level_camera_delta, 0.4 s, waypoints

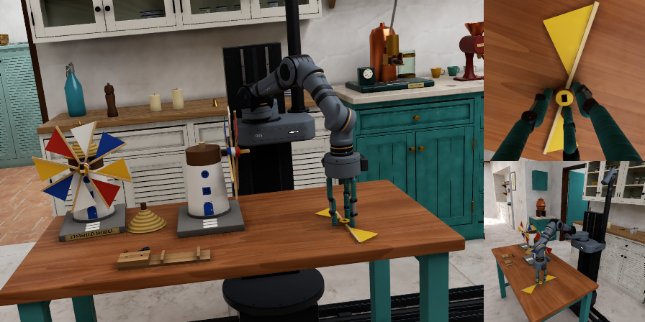R 251 568 1466, 0 100 0, 42 0 91, 44. Base. Camera 583, -2 24 97, 100 9 0

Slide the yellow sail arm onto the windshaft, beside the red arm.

R500500500500500500481
